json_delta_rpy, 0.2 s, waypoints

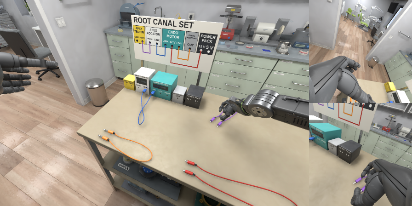R 525 -356 106, 12 39 -91, 91 -42 -6, 18, tips 14 18 90, 14 61 92, 5 37 62, -8 34 55, -18 33 50. L 442 206 411, 76 -45 -47, -33 -89 32, 81, tips 13 10 103, 18 -89 104, 3 -89 105, -11 -90 102, -24 -88 86. Base. Head -7 41. Camera 135 -12 555, 74 -10 -66, -13 -99 0

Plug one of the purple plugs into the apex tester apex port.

{"right": {"position": {"x": 3.8, "y": -49.8, "z": -13.3}, "rotation": {"roll": 1.4, "pitch": -2.7, "yaw": 16.7}, "thumb": {"thumb_x": 0.7, "thumb_y": 0.6, "thumb_z": 0.0}, "middle": {"middle_x": 0.0, "middle_y": 0.0, "middle_z": 0.1}, "ring": {"ring_x": -0.1, "ring_y": 0.1, "ring_z": -0.4}, "little": {"little_x": 0.3, "little_y": 0.0, "little_z": 0.0}}, "left": {"position": {"x": 0.5, "y": 0.2, "z": -0.2}, "rotation": {"roll": -0.1, "pitch": 0.1, "yaw": 0.1}}, "base": {"forward": 0.1, "left": 0.1, "turn_left": 0.0}}
